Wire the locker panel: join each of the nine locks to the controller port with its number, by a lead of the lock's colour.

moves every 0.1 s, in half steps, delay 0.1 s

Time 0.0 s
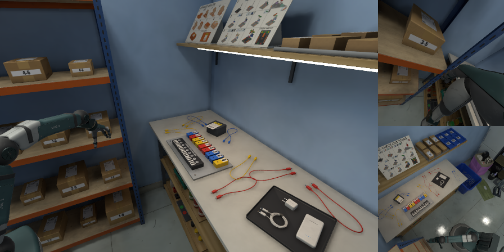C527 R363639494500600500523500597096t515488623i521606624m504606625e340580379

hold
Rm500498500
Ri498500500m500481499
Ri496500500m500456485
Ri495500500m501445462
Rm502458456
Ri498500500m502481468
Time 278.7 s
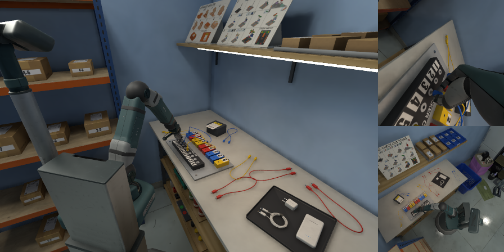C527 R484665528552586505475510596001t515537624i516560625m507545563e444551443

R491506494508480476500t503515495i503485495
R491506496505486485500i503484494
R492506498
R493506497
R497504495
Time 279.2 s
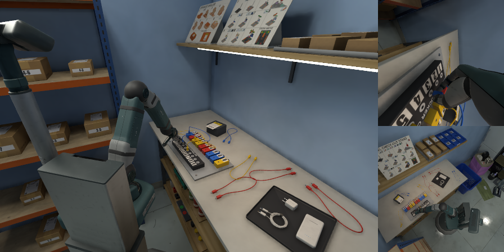C527 R482665527563576518463509592000t515537624i516559625m507545562e442550442

R501504494
R505504497
R506504498
R507506500
hold
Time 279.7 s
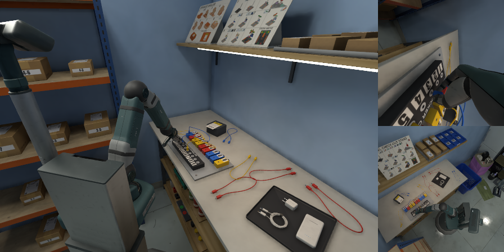C527 R482665527563576517463509592000t515537624i516559625m507545562e442550442

hold
R502506499
hold
hold
R502506496
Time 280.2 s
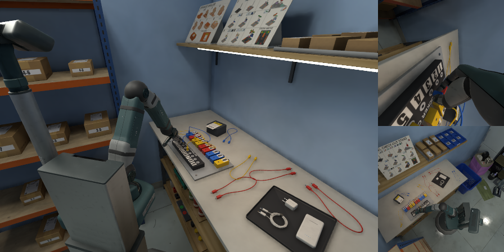C527 R482665527563576517463509592000t515537624i516559625m507545562e443551442

R505506497498502501500
R504506500
R501508502
R497508502500498500500
R493506500
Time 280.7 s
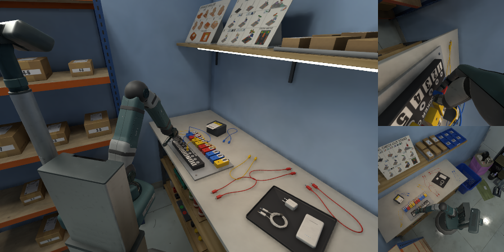C527 R483665527563576517464509593000t515537624i516559625m507545562e443551443

R492506495t504516494
R491506494498498501500
R493504493
R498502494
R505502492500500500500
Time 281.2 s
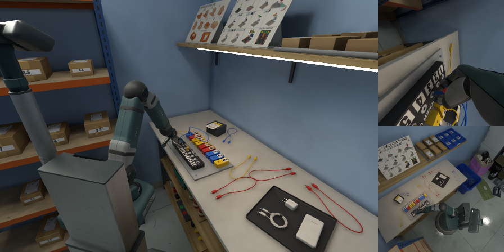C527 R481666527562576518462510592000t515537624i516559625m507545562e442550442

R509502492500502500500t501516494
R511502495
R512504497
R509504499
R506504501
